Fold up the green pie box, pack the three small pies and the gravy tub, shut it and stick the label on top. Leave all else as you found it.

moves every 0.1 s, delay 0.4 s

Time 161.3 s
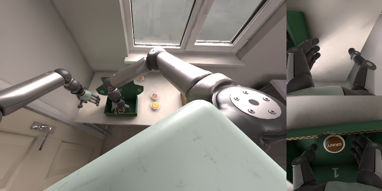C558 R455681331500600500400500505093t500443645i523554647m500554647r477554647e517570342 L397665341501600507400501505079t500549645i523452646m500453647r477453647e385561271 E470558

R552490501505500499500
R555497502505500499500
R555500502505500499500
R556501501505500499500e542496503
R555501500506500500500e544495501
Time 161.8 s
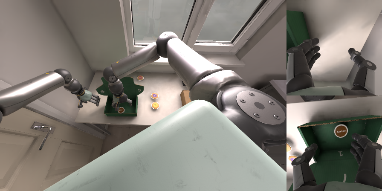C558 R465660331500600504400499506093t500443645i523554647m500554647r477554647e529558348 L397666341501600507400501505079t500549645i523452646m500453647r477453647e385561271 E470558

R555500501506500500500
R555500504506500499500
R555501508505500499500
R549501518505500499500
R541500531504500499500
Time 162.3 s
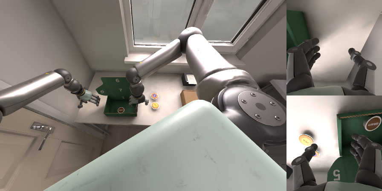C558 R494660331500599514400499505093t500443645i523554647m500554647r477554647e552555350 L397666341501600507400501505079t500549645i523452646m500453647r477453647e385561271 E470558

R528500542503500500500e541493483
R514499549e525491490
R503499553501500500500
R495499553
R489498553
